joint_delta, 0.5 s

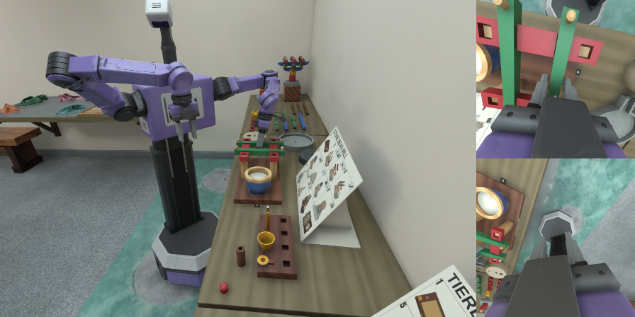R joints 142 40 60 117 -23 -96 100, 396 -99 1081, 0 0 -100, -12 -99 0, 39. L joints 124 83 53 133 -50 -98 -55, 354 284 921, -8 -17 -98, -74 68 -6, 32. Torso joints 726. Base. Camera 1186 -440 1434, -72 51 -47, 60 80 -4

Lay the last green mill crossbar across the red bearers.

R500501500501499501500500 L525480513523502456566500 B500500500
